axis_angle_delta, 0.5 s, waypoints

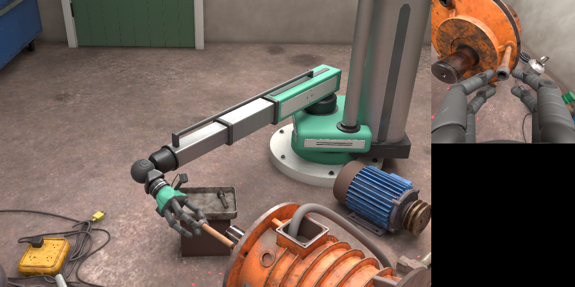R 475 829 268, -69 65 -31, 45 72 52, 29, tips 18 -22 147, 18 23 146, -18 22 147, -18 -22 146. Camera 349 1907 1184, 6 -86 -51, -100 -6 -1

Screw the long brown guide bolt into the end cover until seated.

position: 0.2 0.9 1.6; rotation: 0.74 -0.62 0.27 62.3; gripper: 2.9; thumb: 0.0 0.0 0.0; index: 0.0 0.0 0.0; middle: 0.0 -0.1 0.0; ring: 0.0 0.0 0.0
